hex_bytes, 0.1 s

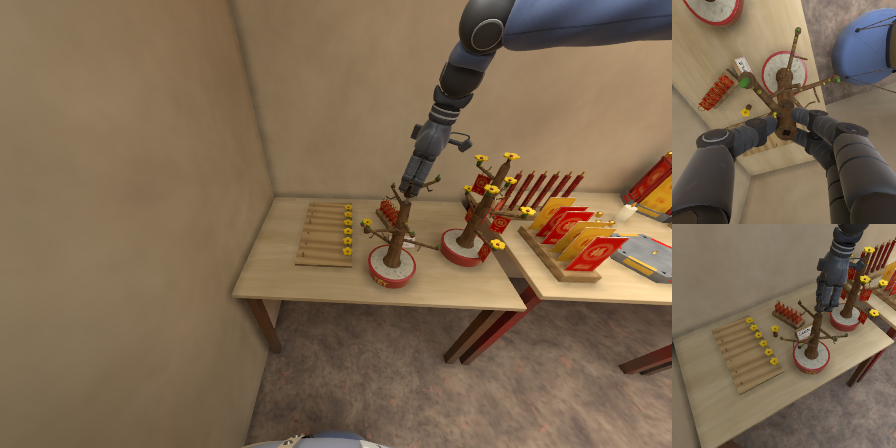R 210 333 544, -15 99 6, -46 -1 -89, 15, tips 0 -20 176, 15 18 178, -15 19 178. Base. Head 3 41. Camera 720, 0 66 75, 100 0 0

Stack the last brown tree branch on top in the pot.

800800800800800800FFC80080D7F38007F27F28007F37F3800800800800800
